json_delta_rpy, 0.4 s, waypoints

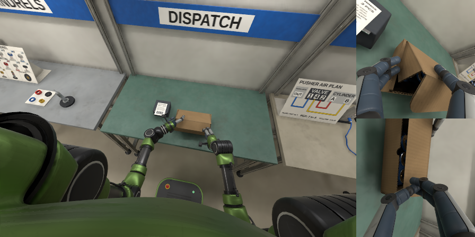R 487 -92 1000, 83 36 -43, 39 18 90, 0, tips 0 3 141, 12 -3 143, -12 1 144. L 555 104 976, 83 -31 -47, 6 -79 61, 70, tips 0 48 145, 12 -39 146, -12 -40 146. Base. Camera 96 13 1779, 50 9 -86, 19 -98 0

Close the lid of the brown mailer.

{"right": {"position": {"x": -1.2, "y": 99.4, "z": -13.9}, "rotation": {"roll": 0.2, "pitch": -0.1, "yaw": -8.8}, "thumb": {"thumb_x": 0.0, "thumb_y": 17.6, "thumb_z": -12.0}, "index": {"index_x": 0.0, "index_y": -14.2, "index_z": -8.7}, "middle": {"middle_x": 0.0, "middle_y": -15.5, "middle_z": -8.5}}, "left": {"position": {"x": 0.5, "y": 0.0, "z": -7.7}, "rotation": {"roll": -3.5, "pitch": -2.1, "yaw": 2.3}, "grip": 0.41, "thumb": {"thumb_x": 0.0, "thumb_y": -15.2, "thumb_z": -1.1}, "index": {"index_x": 0.0, "index_y": 11.2, "index_z": -1.0}, "middle": {"middle_x": 0.0, "middle_y": 11.4, "middle_z": -1.1}}}
